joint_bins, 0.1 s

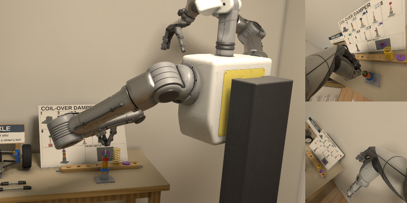R joints 94 74 -47 110 -94 98 -122, 525 -204 583, 0 0 -100, 100 0 0, 104, tips 9 -10 133, 25 112 135, 7 113 135, -11 113 131. L joints 44 41 -67 128 19 -104 99, 549 127 179, 1 -1 -100, -95 -30 0, 5, tips 17 -40 134, 26 -62 136, 7 -60 135, -11 -46 60. Torso joints 830. Base. Camera -839 1092 734, 74 -64 -21, -65 -76 6

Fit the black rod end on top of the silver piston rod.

128 128 128 128 128 128 128 255 128 128 128 128 128 128 128 128 128 128 128 128 128 128 128 127 127 129 128 0 128 128 128 128 128 128 128 128 128 128 128 128 128 128 128 128
